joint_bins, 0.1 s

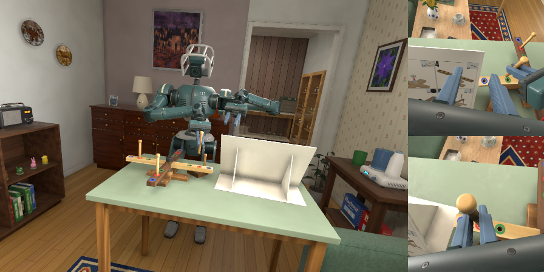R joints 72 -2 -76 88 -149 83 61, 529 138 985, 67 23 -71, 36 -93 4, 11. L joints 84 81 -69 132 -112 63 43, 467 274 1093, 74 -19 -64, -25 -97 0, 42. Torso joints 386. Base. Camera 1491 283 1264, -96 -13 -24, -16 98 9

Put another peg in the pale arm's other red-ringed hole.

129 127 119 123 129 121 135 0 128 128 128 128 128 128 128 96 128 128 128 128
